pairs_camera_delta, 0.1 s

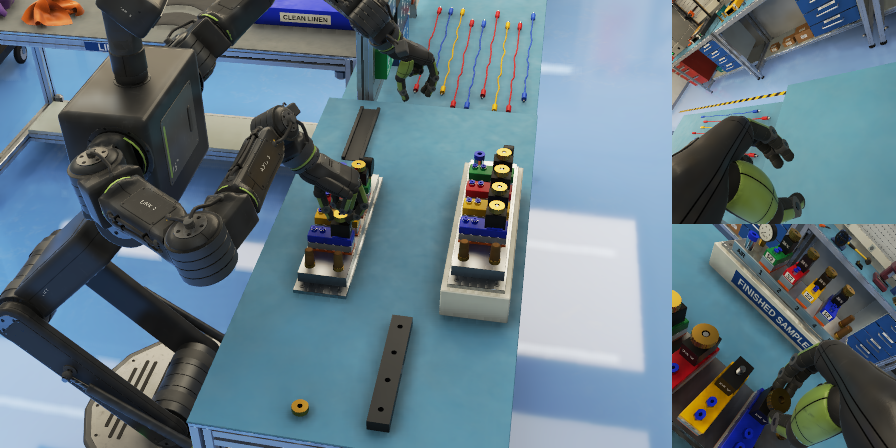R 8 -19 1656, 3 78 63, 100 0 -5, 19, tips 14 30 124, 23 64 125, 6 63 124, -10 43 56, -22 42 51. L 173 -285 1955, 4 78 63, -90 30 -33, 36, tips 15 -21 124, 24 -72 125, 7 -72 125, -10 -40 66, -22 -40 59. Base. Camera 1122, -3 -79 -62

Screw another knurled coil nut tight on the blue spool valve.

R: position x=+0 y=+1 z=+2 rotation rx=+0.2 ry=+6.6 rz=+5.3 grip=-15 thumb thumb_x=+3 thumb_y=+13 thumb_z=-3 index index_x=-1 index_y=-8 index_z=-2 middle middle_x=+0 middle_y=-5 middle_z=-1 ring ring_x=+0 ring_y=+0 ring_z=+0 little little_x=+0 little_y=+0 little_z=+0 | L: position x=+0 y=+0 z=+0 thumb thumb_x=+1 thumb_y=+1 thumb_z=+0 index index_x=+0 index_y=+0 index_z=+0 middle middle_x=+0 middle_y=-1 middle_z=+0 ring ring_x=+0 ring_y=+0 ring_z=+0 little little_x=+1 little_y=+0 little_z=+0 | base forward=+0 left=+0 turn_left=+0.0
